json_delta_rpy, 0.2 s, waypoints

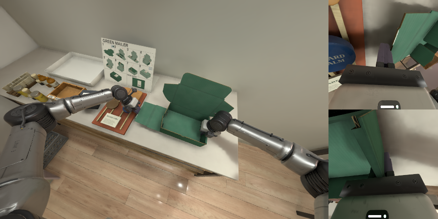R 515 -130 851, 0 15 -99, -1 -99 -15, 9. L 519 287 871, 0 -49 -87, -1 -87 49, 0. Base. Head 18 58. Camera 226 21 1472, 50 16 -85, 31 -95 0

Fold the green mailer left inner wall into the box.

{"right": {"position": {"x": -0.8, "y": -0.4, "z": -4.0}, "rotation": {"roll": 0.2, "pitch": -0.1, "yaw": -0.1}, "grip": 0.00}, "left": {"position": {"x": 0.0, "y": -6.0, "z": 22.8}, "rotation": {"roll": -4.7, "pitch": -0.2, "yaw": 0.0}, "grip": 0.43}, "base": {"forward": 0.0, "left": -0.1, "turn_left": 0.0}}
